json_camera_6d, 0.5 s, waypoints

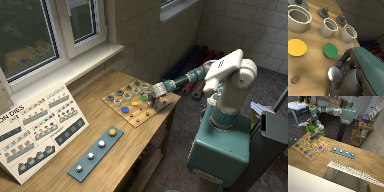R 44 48 1295, -6 76 65, -19 -65 74, 19, tips 17 22 107, 17 69 108, 7 44 65, -10 41 58, -21 41 52. Base. Camera 889, 6 -76 -65
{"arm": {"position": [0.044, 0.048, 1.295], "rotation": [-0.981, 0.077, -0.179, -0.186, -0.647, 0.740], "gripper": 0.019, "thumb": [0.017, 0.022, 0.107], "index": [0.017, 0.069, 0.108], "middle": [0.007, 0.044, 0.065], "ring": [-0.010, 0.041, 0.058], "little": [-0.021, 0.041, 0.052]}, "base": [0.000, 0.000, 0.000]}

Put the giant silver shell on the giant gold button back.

{"arm": {"position": [0.006, 0.048, 1.229], "rotation": [-0.933, 0.188, -0.306, -0.354, -0.621, 0.699], "gripper": 0.004, "thumb": [0.017, 0.028, 0.105], "index": [0.018, 0.062, 0.106], "middle": [0.007, 0.045, 0.063], "ring": [-0.010, 0.041, 0.058], "little": [-0.022, 0.042, 0.051]}, "base": [0.000, 0.001, 0.000]}
